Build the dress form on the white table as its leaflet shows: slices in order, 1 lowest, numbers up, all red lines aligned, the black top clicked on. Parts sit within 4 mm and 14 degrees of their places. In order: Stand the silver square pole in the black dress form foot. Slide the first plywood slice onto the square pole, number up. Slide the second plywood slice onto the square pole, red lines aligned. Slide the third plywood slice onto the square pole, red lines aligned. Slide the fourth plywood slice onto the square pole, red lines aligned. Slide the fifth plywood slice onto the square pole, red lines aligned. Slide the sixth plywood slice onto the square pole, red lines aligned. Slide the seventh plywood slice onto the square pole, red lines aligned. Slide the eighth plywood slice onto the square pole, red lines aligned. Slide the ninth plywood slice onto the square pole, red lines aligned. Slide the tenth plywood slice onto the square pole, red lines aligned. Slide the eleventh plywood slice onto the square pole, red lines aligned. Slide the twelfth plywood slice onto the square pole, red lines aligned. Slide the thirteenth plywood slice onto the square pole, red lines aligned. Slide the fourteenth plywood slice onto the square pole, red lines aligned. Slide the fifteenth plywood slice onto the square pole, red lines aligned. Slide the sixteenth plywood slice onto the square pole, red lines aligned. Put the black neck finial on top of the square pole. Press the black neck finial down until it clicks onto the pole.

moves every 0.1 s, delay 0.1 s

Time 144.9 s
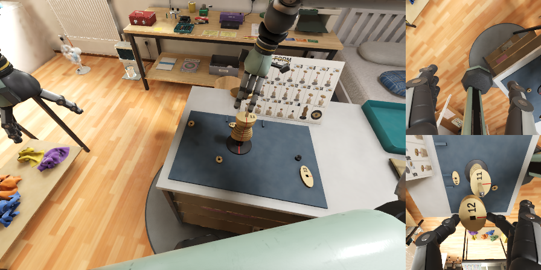C552 R537596372478598503487500401047t500466645i523589640m500531646r477583643e601515319 L393587332500600501582499557126t500576645i523426647m500426647r477426647e373508267

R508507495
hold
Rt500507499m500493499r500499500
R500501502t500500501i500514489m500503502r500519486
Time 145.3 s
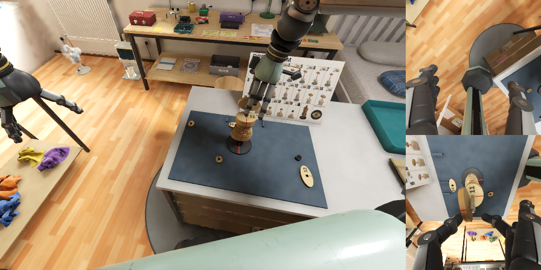C552 R541598369478598502487499401032t500472644i523589640m500521645r477583643e604516318 L393588332500600501582500557126t500576645i523426647m500426647r477426647e373508267

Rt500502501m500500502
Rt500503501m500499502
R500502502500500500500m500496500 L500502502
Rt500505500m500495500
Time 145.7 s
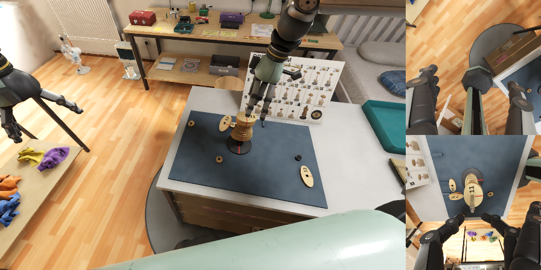C552 R541598369479598502487499401028t500475645i523602630m500521647r477601630e604516318 L393588332500600501582500557126t500576645i523426647m500426647r477426647e373508267

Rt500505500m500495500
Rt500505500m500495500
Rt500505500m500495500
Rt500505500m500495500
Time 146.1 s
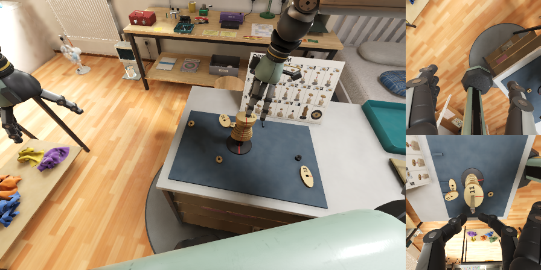C552 R541598369479598502487500401017t500480645i523603629m500515647r477602629e604517318 L393588332500600501582500557126t500576645i523426647m500426647r477426647e373508267

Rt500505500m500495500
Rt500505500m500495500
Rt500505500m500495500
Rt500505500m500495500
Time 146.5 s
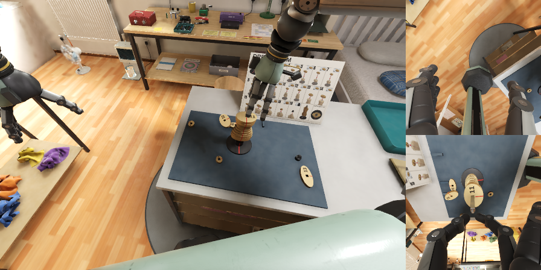C552 R541598369479598502487500401006t500486645i523603629m500509647r477602629e604517318 L393588332500600501582500557126t500576645i523426647m500426647r477426647e373508267

R500501502t500501500m500501500
R511500501500499500500t500496500m500507500
R528499500500497499500t500492500m500511500
R540502503502491497500t500489500m500512500 L500500502
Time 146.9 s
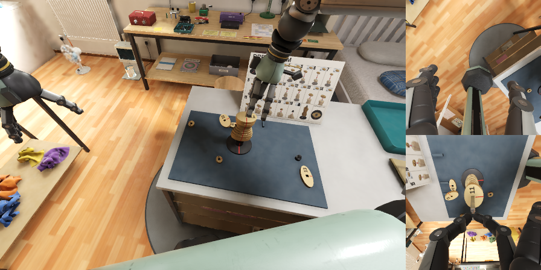C552 R543598368479598502488500401004t500488645i523603629m500509647r477602629e605517317 L393588332500600501582500557126t500576645i523426647m500426647r477426647e373508267

R543508508505484495500t500488500m500512500
R536516515506477493500t500488500m500512500
R524522524507472491500t500488500m500512500
R509527530507469489500t500488500m500512500
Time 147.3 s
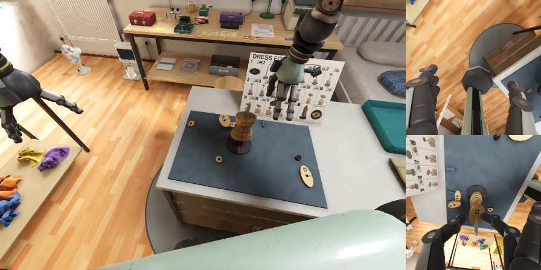C552 R559601371484599505511507401030t500475645i523603629m500523647r477602629e610519314 L393587332500600501582500557126t500576645i523426647m500426647r477426647e373508267

R495529532506467488500t500487500m500512500e489507513
R484528531506467487500t500490500m500510500e484508517
R478527530505467487500t500493500e478504517
R472526526504467487500e474504518
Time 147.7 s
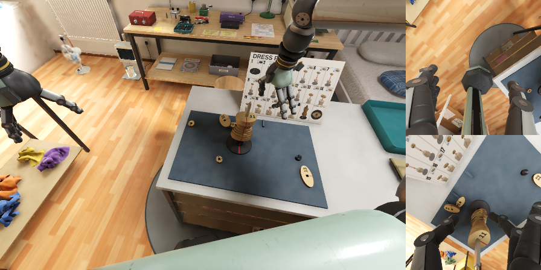C552 R559614385499599511562509422060t500461645i523603629m500538647r477602629e596523326 L393588332500600501582500557126t500576645i523426647m500426647r477426647e373508267

R468528522503467486500e470504517
R465528520502467486500e466503516
R464528518500467485500e466507514
R464529516499467485500
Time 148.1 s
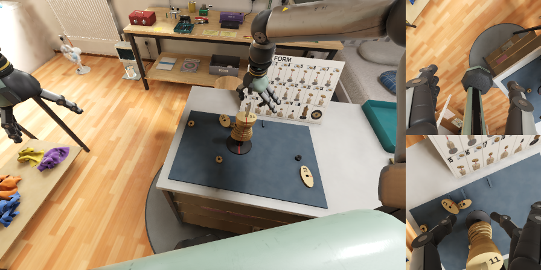C552 R545625393513598517592495461064t500459645i523603629m500540647r477602629e576529336 L393588332500600501582500557126t500576645i523426647m500426647r477426647e373508267

R464530514498468485500
R467532513497471485500e462513508 L500501502
R469537512497473485500e463518506
R474540511497478488500e470519503
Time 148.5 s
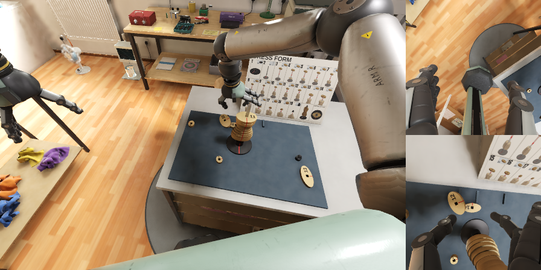C552 R531638398525594522596473507064t500458645i523603629m500540647r477602629e554539341 L393588332500600501582500557126t500576645i523426647m500426647r477426647e374508267

R480541509497485492500e479523502
R488537507498492496500e493519501
R494529505500497498500
R499517504
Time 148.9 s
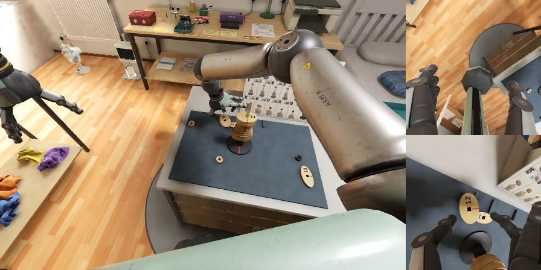C552 R524652400530592525589464526064t500458645i523603629m500540647r477602629e544550341 L393588332500600501582499557126t500576645i523426647m500426647r477426647e374508267

R500509503
hold
hold
hold
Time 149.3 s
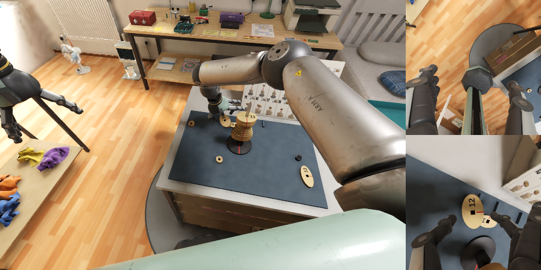C552 R524656401531592526589463526064t500458645i523603629m500540647r477602629e542553341 L393588332500600501582499557126t500576645i523426647m500426647r477426647e374508267

hold
hold
R501504503
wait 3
R503510504499500501500t500502500m500498500e517493502
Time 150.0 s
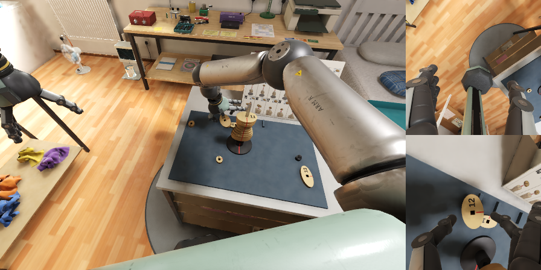C552 R524656401531592526589463526064t500458645i523603629m500540647r477602629e543553341 L393588332500600501582499557126t500576645i523426647m500426647r477426647e374508267

R505517504t500505500m500495500e521501502 Le493498483
R505518505500500501500e521504503
R504515505t500505500m500495500e520501502
R503512505t500505500m500495500
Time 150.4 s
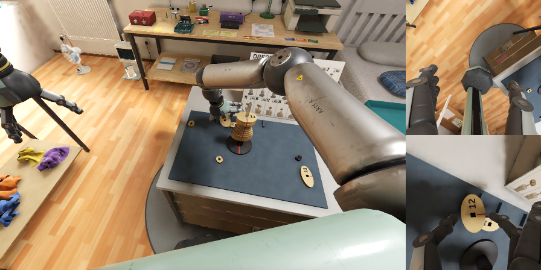C552 R525661401529592526590464526056t500462645i523603629m500536647r477602629e545559342 L393588332500600501582500557126t500576645i523426647m500426647r477426647e374507267

R501509504t500505500m500495500
R501508503t500505500m500495500
Rt500505500m500495500
Rt500501500m500499500
